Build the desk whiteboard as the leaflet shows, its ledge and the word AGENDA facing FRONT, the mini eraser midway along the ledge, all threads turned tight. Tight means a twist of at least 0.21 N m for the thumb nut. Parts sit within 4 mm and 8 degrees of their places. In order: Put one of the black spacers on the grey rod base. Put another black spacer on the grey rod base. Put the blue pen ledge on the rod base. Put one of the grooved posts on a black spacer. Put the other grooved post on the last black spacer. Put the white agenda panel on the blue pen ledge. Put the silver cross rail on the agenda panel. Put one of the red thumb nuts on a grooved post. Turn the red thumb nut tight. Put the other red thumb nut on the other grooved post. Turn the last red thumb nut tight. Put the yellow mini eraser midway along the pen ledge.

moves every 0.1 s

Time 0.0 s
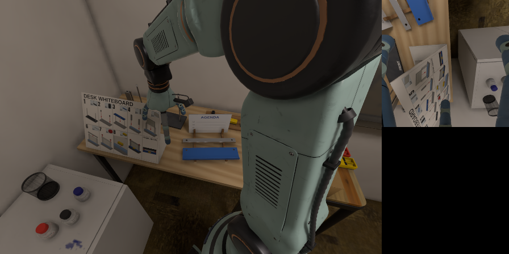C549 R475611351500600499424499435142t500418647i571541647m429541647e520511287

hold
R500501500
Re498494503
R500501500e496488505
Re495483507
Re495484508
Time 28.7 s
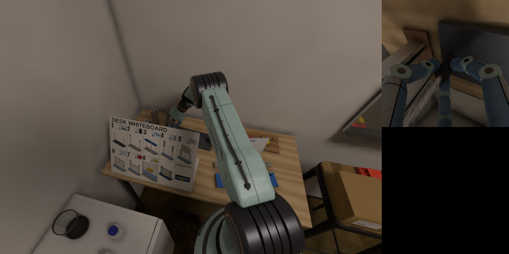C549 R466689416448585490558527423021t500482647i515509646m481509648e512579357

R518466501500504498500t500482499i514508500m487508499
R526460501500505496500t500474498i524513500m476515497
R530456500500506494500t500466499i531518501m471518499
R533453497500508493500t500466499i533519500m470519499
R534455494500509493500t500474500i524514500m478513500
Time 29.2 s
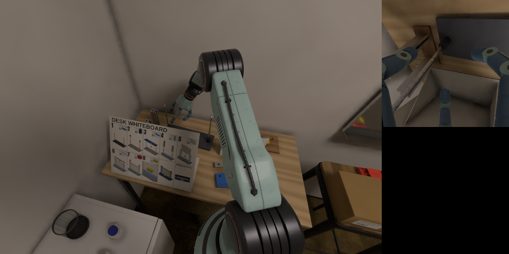C549 R479667416454589496551523417096t500443647i547527648m451528647e518558351

R536457491500509493500i514508499
R538458489500510492500m495503500
R539461485499511491500
R540465481499511491500
R541469478498511491500
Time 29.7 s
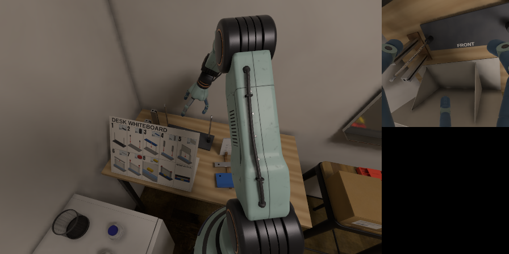C549 R498647411466594503539517409126t500429647i561535647m438536647e525536336

R542473475498511491500
R543477471497511490500
R542482467497510491500
R542489464497510491500
R542495463497510491500
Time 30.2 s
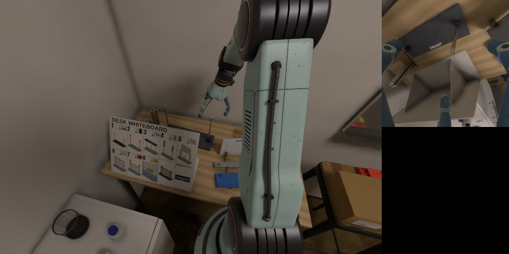C549 R524635393483598506520509402126t500429646i561535647m438536647e531522319

R540501461496510492500
R539506460496510493500
R537512460497508493500
R535518459497507494500
R532524459497506495500
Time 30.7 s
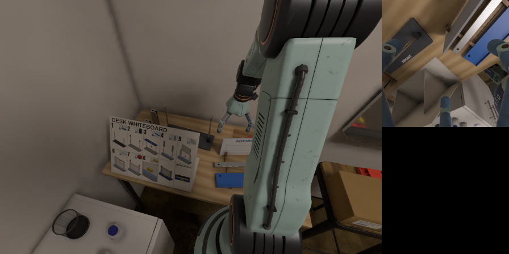C549 R544639372496600502504502400126t500429646i561535647m438536647e535516309

R529527460497505496500
R526531462
R524535463
R522538464
R519541465
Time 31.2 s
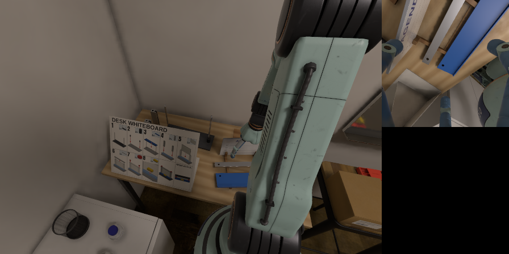C549 R557654353499600500500500400126t500429646i561535647m438536647e542518312

R516544468
R513543472
R509531480
R505518488
R502513492
